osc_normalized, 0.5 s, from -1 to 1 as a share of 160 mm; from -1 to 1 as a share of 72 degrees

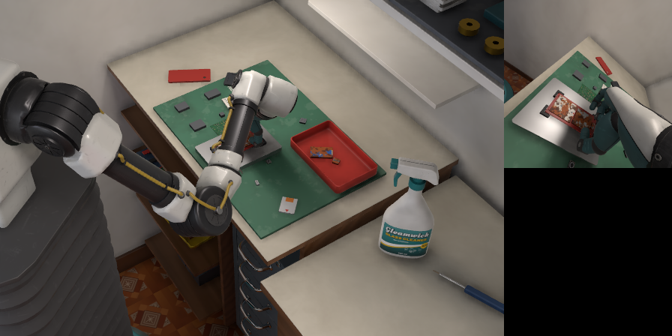R 461 -331 931, 0 0 -100, 59 80 0, 23, tips 16 20 107, 17 73 107, 6 43 74, -10 40 66, -21 39 59. Base. Camera -716 -800 2172, 64 25 -73, 35 -94 -1

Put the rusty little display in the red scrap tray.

[-0.002, -0.001, -0.082, 0.000, 0.000, 0.000, 0.52, 0.000, 0.000, 0.000, 0.000, 0.000, 0.000, 0.000, 0.000, 0.000, 0.000, 0.000, 0.000, 0.000, 0.000, 0.000, 0.000, 0.000, 0.000]
